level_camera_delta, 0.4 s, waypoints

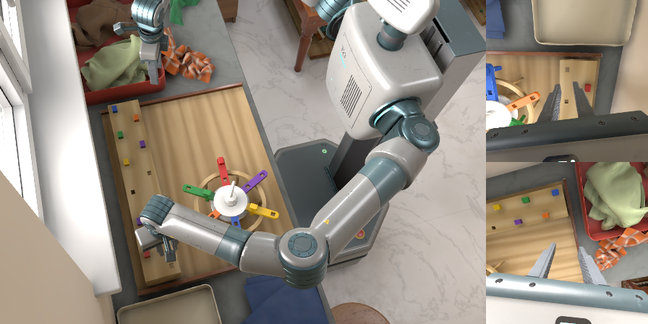R -174 1242 941, 0 100 0, 7 0 100, 52. L -109 1325 415, 1 100 0, -89 1 -45, 28. Base. Camera 1465, 7 89 46, 100 -7 0

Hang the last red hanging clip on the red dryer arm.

R500500500 L438542500500519502500 B500500500
